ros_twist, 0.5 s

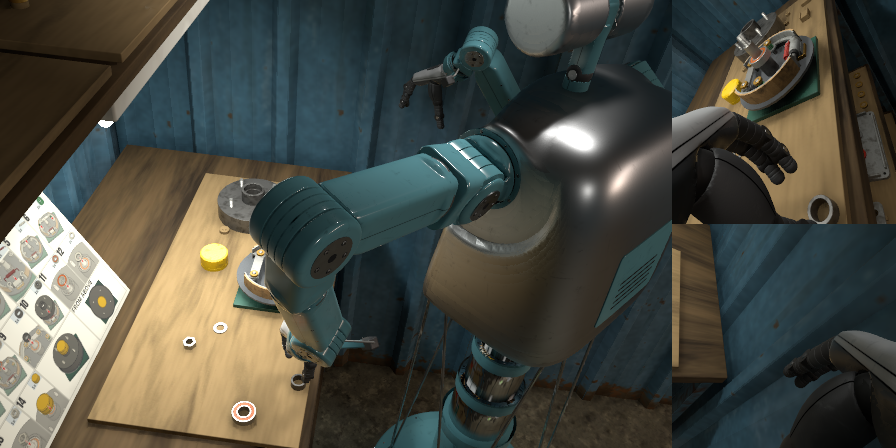R 454 -171 253, 0 0 -100, 100 0 0, 96, tips 15 -12 123, 21 106 124, 4 106 125. L 165 411 73, 1 0 -100, -96 29 -1, 44, tips 15 -17 124, 24 -76 125, 7 -76 125. Base. Camera -364 869 962, 56 -54 -63, -65 -76 7

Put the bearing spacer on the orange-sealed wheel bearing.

right_twist: {linear: {x: 0.000, y: 0.000, z: 0.000}, angular: {x: 0.00, y: 0.00, z: 0.00}}
right_gripper: {position: 0.096}
right_thumb: {thumb_x: 0.000, thumb_y: 0.000, thumb_z: 0.000}
right_index: {index_x: 0.000, index_y: 0.000, index_z: 0.000}
right_middle: {middle_x: 0.000, middle_y: 0.000, middle_z: 0.000}
left_twist: {linear: {x: 0.000, y: 0.002, z: -0.068}, angular: {x: 0.00, y: 0.02, z: -0.02}}
left_gripper: {position: 0.028}
left_thumb: {thumb_x: 0.001, thumb_y: -0.026, thumb_z: -0.004}
left_index: {index_x: -0.001, index_y: 0.014, index_z: -0.001}
left_middle: {middle_x: -0.001, middle_y: 0.014, middle_z: -0.002}
cmd_vel: {linear: {x: 0.000, y: 0.000}, angular: {z: 0.000}}
